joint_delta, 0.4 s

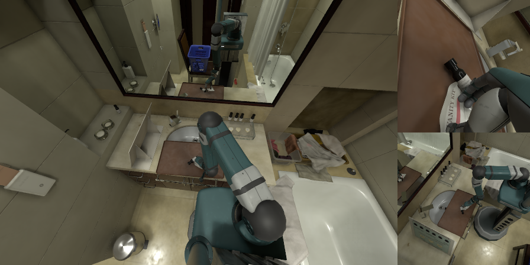R joints -33 75 122 -60 -19, 389 219 801, 21 -10 -97, 66 75 6, 39, tips 15 20 124, 21 74 125, 4 74 125. Torso joints 813. Base. Head 8 55. Camera 9 183 1755, 57 8 -82, 14 -99 0

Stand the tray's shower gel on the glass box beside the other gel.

R498519474511502521t501486501i500508500m500510500 T499 B500500500 E500500
